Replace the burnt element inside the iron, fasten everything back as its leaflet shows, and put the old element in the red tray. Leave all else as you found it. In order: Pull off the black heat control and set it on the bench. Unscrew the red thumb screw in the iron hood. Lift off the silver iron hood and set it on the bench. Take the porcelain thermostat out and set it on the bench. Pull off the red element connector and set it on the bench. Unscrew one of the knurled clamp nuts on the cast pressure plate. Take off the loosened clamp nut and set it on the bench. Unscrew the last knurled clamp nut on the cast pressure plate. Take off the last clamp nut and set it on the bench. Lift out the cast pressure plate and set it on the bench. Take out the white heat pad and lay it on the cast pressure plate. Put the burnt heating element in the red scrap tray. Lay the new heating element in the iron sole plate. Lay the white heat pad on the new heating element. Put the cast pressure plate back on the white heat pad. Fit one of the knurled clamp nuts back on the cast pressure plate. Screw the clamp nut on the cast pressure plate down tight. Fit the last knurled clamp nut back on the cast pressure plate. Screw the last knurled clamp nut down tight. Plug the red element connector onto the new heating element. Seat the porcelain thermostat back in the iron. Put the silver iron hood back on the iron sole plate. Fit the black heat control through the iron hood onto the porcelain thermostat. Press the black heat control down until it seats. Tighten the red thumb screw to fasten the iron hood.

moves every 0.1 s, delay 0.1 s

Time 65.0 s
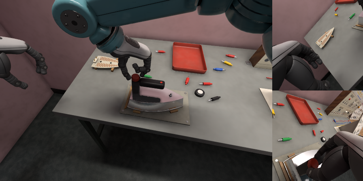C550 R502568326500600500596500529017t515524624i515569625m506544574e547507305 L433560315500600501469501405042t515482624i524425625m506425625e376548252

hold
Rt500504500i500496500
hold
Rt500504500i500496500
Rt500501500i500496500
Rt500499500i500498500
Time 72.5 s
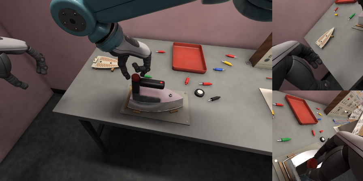C550 R502567326500600500596500529017t515524624i515568626m506543574e545502302 L433560315500600501469501405042t515482624i524425625m506425625e376548251

Rt500505500i500493500e503509505
R500502501499499500500t501500500i500496499
R500501500500498500500t501506498i501491497m500500499e503505503
R500501500500497500500t502512496i503486495m500500497e503507504
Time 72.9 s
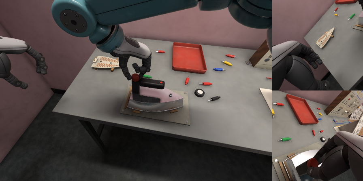C550 R502568326500600500595500530012t515527625i515564626m506544574e546506304 L433560315500600501469501405042t515482624i524425625m506425625e376548252

R499500500500483500500t502517495i503482494e508492498
R499500500500462500500i503483495m500500497e517478493
R500500500500449500500m500500497
R500500500500444500500t501515496m500500497e539487498
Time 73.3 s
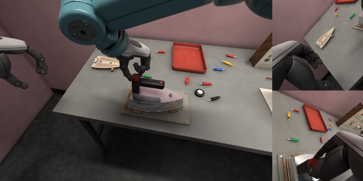C550 R502568326500600500578500562010t515529624i515563626m507544571e550502303 L433560315500600501469501405042t515482624i524425625m506425625e376548252

R500500500500444500500m500500497
R500500500500444500500e549501500
R500500500499444500500m500500497
R500500500499443500500e555512497
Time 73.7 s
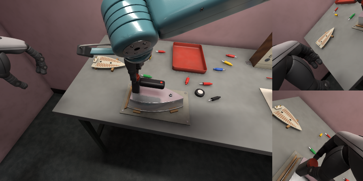C550 R502567326501600500508500600010t516528624i516563626m507544568e568499303 L433559315500600501469501405042t515482624i524425625m506425625e376548252

R500501500499445501500
R500501499500447501500m500500497
R501501499500450500500
R501500500499453500500
